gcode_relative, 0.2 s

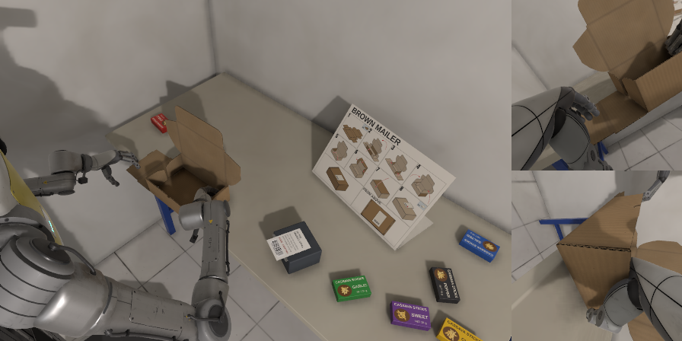R 587 39 880, 77 -8 -63, 0 99 -12, 27, tips 16 37 133, 24 82 135, 7 79 135, -11 78 132. L 394 378 887, 33 -11 -94, -94 -9 -32, 83, tips 10 -1 134, 25 -99 135, 6 -101 135, -11 -102 132. Base. Camera 193 -644 1890, 43 53 -73, 77 -64 -1

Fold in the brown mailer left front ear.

T1 G91 G1 X-0.2 Y0.0 Z1.6 A0.0 B0.0 C0.0 S64.5
T1 M100 (thumb) -3.2 -19.4 -0.8
T1 M100 (index) 1.0 8.3 0.3
T1 M100 (middle) 0.0 7.0 1.0
T1 M100 (ring) 0.0 6.4 0.0
T2 G91 G1 X-28.9 Y6.1 Z-25.1 A2.3 B-6.3 C-4.2 S83.7
T2 M100 (thumb) 0.0 7.8 -0.8
T2 M100 (index) -0.6 -6.0 -0.9
T2 M100 (middle) 0.0 -2.7 0.0
